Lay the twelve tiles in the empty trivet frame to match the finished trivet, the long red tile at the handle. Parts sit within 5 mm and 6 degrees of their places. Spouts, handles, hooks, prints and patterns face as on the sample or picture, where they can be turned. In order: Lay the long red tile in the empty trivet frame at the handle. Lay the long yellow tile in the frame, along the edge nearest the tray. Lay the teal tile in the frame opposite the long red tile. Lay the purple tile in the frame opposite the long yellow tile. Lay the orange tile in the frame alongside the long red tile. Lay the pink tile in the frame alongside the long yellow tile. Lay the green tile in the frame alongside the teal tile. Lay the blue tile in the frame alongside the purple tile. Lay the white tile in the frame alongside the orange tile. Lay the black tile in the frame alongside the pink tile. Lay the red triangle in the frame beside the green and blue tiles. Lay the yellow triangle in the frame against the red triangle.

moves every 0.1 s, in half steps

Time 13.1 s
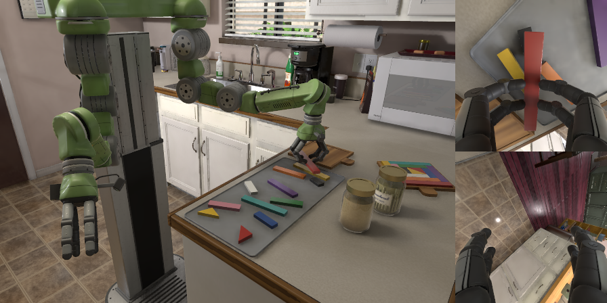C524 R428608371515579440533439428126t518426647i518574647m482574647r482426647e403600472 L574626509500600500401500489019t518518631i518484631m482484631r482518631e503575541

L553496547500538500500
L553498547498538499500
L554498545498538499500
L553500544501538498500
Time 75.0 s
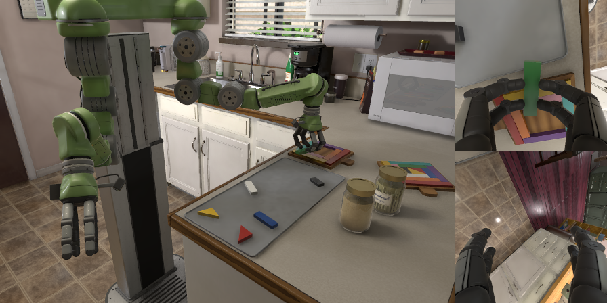C524 R428608371515579440533439428126t518426647i518574647m482574647r482426647e403599472 L579627536500600499448501586019t518518631i518483631m482483631r482517632e504576551

L540506600503470499500
L540508595501470498500
L533510584501476498500
L526510568501480498500
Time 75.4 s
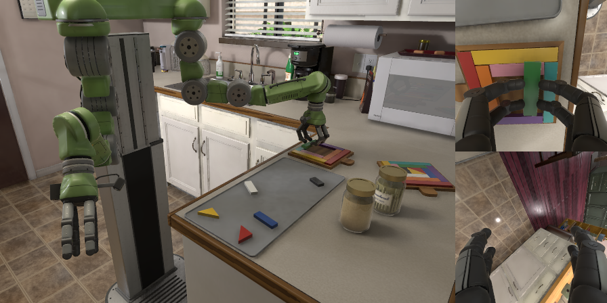C524 R428608371515579440533439428126t518426647i518574647m482574647r482426647e403599472 L587629556500600500432500573019t518518631i518483631m482483631r482517632e511575558

L516510543501486498500
L509508524501492498500
L501504510
hold
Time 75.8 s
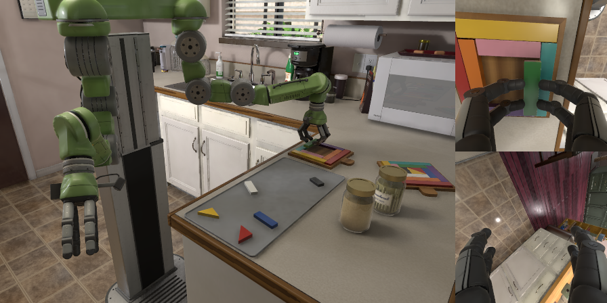C524 R428608371515579440533439428126t518426647i518574647m482574647r482426647e403599472 L590631562500600500427500568019t518518631i518483631m482483631r482517632e513575560

hold
L498498499
hold
L498504499
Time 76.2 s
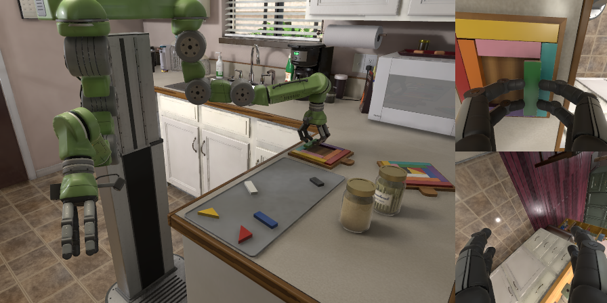C524 R428608371515579440533439428126t518426647i518574647m482574647r482426647e403599472 L590631562500600500427500568019t518518631i518483631m482483631r482517632e513575560

L498510499
L498514499
L497512501
L496508502
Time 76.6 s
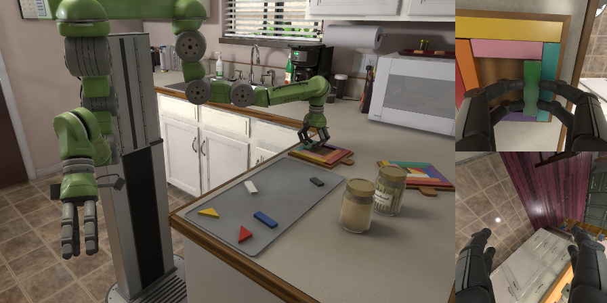C524 R428608371515579440533439428126t518426647i518574647m482574647r482426647e403599472 L590634562500600500427500568019t518518631i518483631m482483631r482517632e513576560

L496504502
L496502502
L497504501
hold
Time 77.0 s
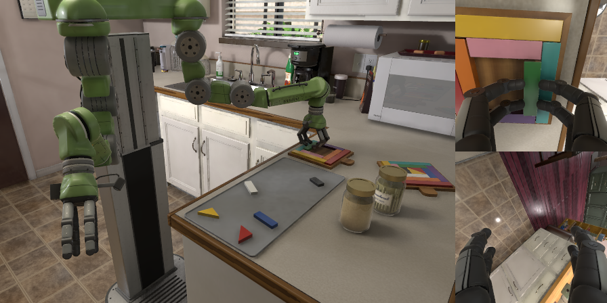C524 R428608371515579440533439428126t518426647i518574647m482574647r482426647e403599472 L590635562500600500427500568019t518518631i518483631m482483631r482517632e513577560

hold
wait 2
L496498500
L494498499
hold
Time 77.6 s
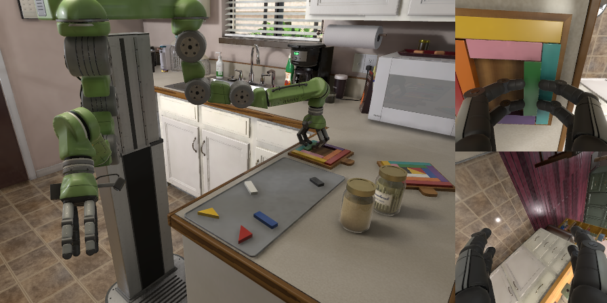C524 R428608371515579440533439428126t518426647i518574647m482574647r482426647e403599472 L590635562500600500427500569019t518518631i518483631m482483631r482517632e512577560

Lt500493496r500486493
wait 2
L497500501t500497498i500506498m500506498r500493497
Lt500501500i500501500m500501500r500499500
L497500501i500499500m500499500r500501500
Lt500502500i500498500m500498500r500502500
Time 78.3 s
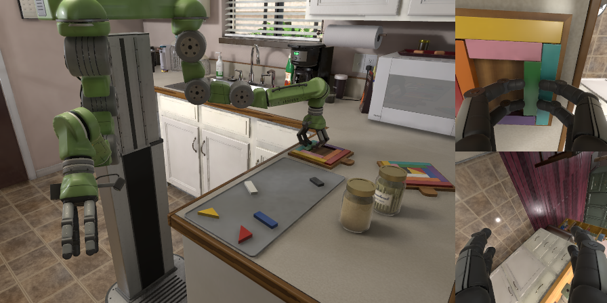C524 R428608371515579440533439428126t518426647i518574647m482574647r482426647e403599472 L590636562500600500427500569019t518518630i518483631m482483632r482517632e512577560

L498490499t500503500i500497500m500497500r500503500
L496482495500502500500t500503500i500496500m500496500r500504500
L488476481500508500500t500508500i500491499m500492499r500509499
L476476459500516500500
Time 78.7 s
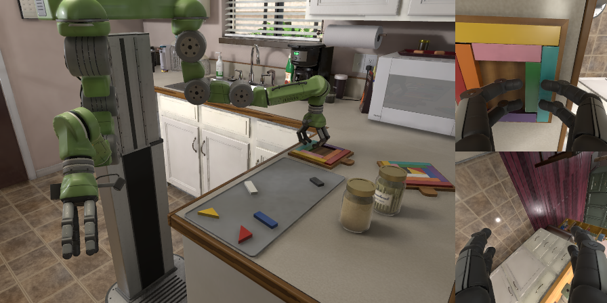C524 R428608371515579440533439428126t518426647i518574647m482574647r482426647e403599472 L589633560500600500429500570029t518523630i518478631m482478631r482522632e512576559

L464478433500526500500t500504500
L453480412499534502500i500498500
L448484402499538502500
L449488400500538500500
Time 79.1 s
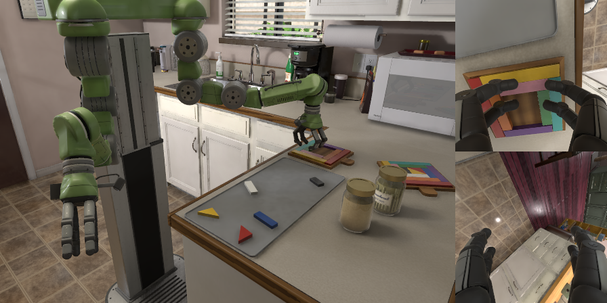C524 R428608371515579440533439428126t518426647i518574647m482574647r482426647e403599472 L580629543500600500446500584038t518527630i518473630m482473631r482527631e504576554

L451492401500538500500
L449494403499538502500
L449494403499538502500
L449496403499538502500
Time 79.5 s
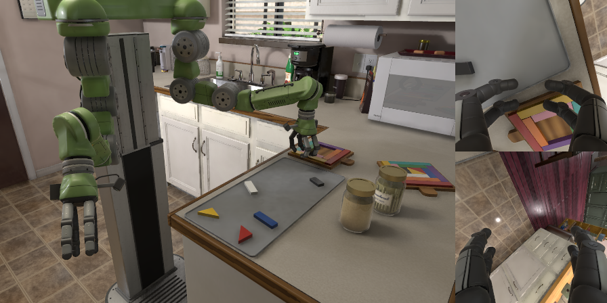C524 R428608371515579440533439428126t518426647i518574647m482574647r482426647e403599472 L570628523501600501471499596038t518527630i518473630m482473631r482527631e497577547

L449496403499540502500
L449498403499538502500
L449498403499538502500
L451498404497538501500
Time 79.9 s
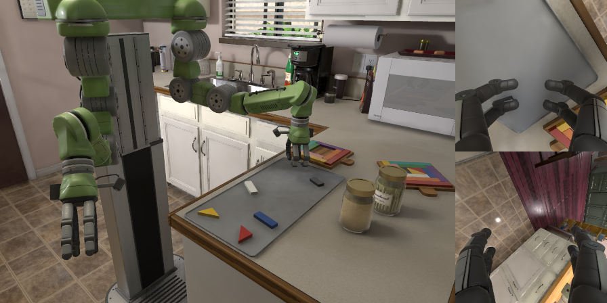C524 R428608371515579440533439428126t518426647i518574647m482574647r482426647e403599472 L560627502500600501499499600038t518527630i518473630m482473631r482527631e494576541

L451498404497538501500
L451500404499538502500
L449500403499538502500
L449500403497538501500
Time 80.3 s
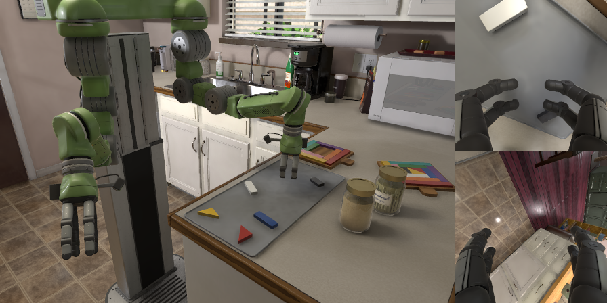C524 R428608371515579440533439428126t518426647i518574647m482574647r482426647e403599472 L549627481500600501527499596038t518527630i518473630m482473631r482527631e493575533

L448502405498538499500
L450502406498538499500
L451502404497538501500
L451502404497536501500
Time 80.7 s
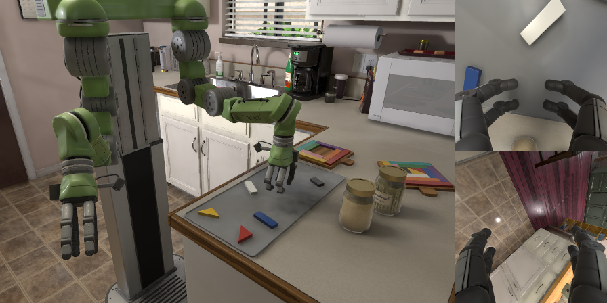C524 R428608371515579440533439428126t518426647i518574647m482574647r482426647e403599472 L539628461500600500552500585038t518527630i518473630m482473631r482527631e493574522

L451504404499538502500
L452506407500536500500
L458508420498532499500
L466508437497526501500
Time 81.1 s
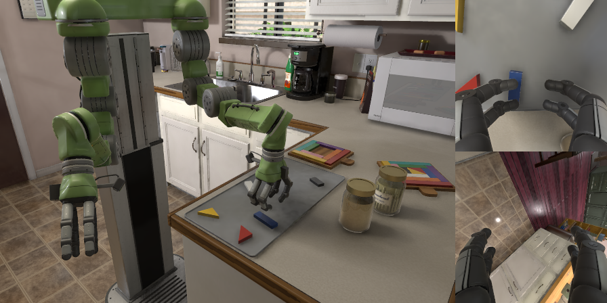C524 R428608371515579440533439428126t518426647i518574647m482574647r482426647e403599472 L529630441500600501572499569038t518527630i518473630m482473631r482527631e492571508

L478508460497518501500
L488506478497510501500
L495504492
hold
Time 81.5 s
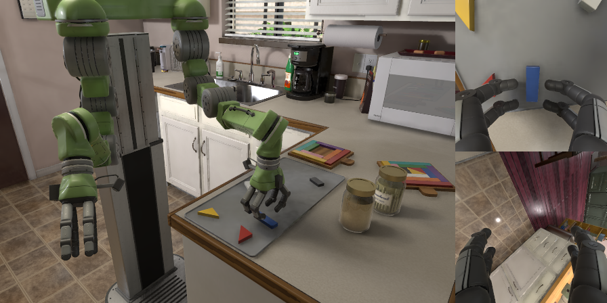C524 R428608371515579440533439428126t518426647i518574647m482574647r482426647e402599472 L526631434499600500578500562038t518527630i518473630m482473631r482527631e492570504

hold
hold
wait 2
L501500506
L503500507
